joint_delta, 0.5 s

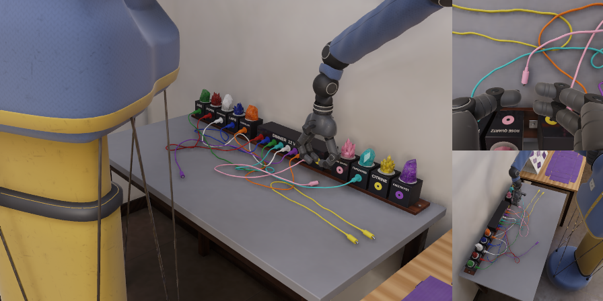R joints 77 67 -116 110 -55 -17 70, 552 -483 75, 1 0 -100, 53 85 1, 18, tips 0 -21 158, 15 20 160, -15 19 160. Torso joints 918. Base. Camera -837 -649 723, 86 30 -41, 34 -94 2

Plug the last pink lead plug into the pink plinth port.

R466480500463532498484499t500500500i500500500m500500500 B500500500
